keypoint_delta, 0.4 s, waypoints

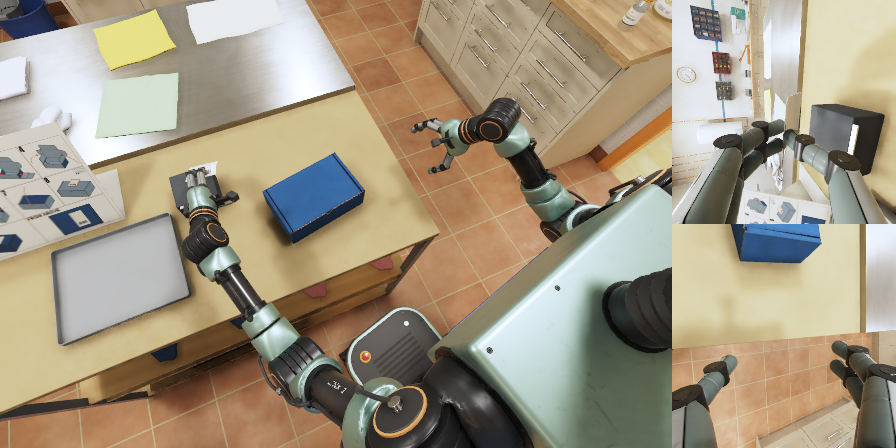R 263 741 561, -39 86 32, -35 -46 81, 103, tips 0 -61 146, 12 60 147, -12 59 147. L -329 714 446, -31 34 89, 11 94 -33, 0, tips 0 7 144, 12 -6 146, -12 -7 146. Base. Camera 1780, 2 91 41, 100 -2 0

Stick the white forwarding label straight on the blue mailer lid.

R501500500502502497499498504i500500500m500500500 L502499500499500501499500501t500496498i500504498m500503499 B483499396
